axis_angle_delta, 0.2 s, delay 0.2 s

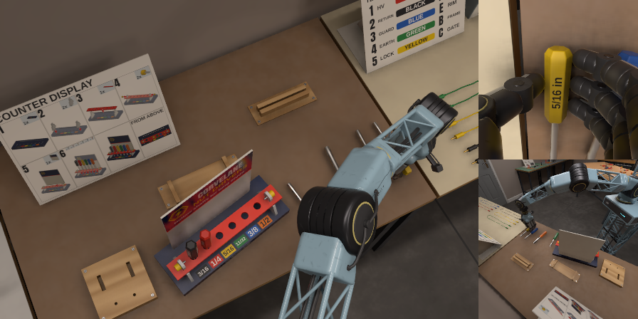R 939 -152 824, 0 0 -100, -70 71 0, 27, tips 0 -27 176, 30 23 178, 0 23 178, -30 23 178. Base. Camera 207 113 2275, 38 11 -92, 30 -95 1

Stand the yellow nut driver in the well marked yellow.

position: -0.1 0.1 -0.2; rotation: 0.29 0.95 -0.09 0.3; gripper: 0.8; thumb: 0.0 2.4 -1.0; index: 0.0 -1.2 -0.4; middle: 0.0 -1.2 -0.4; ring: 0.0 -1.2 -0.4
base: 0.0 0.0 0.0
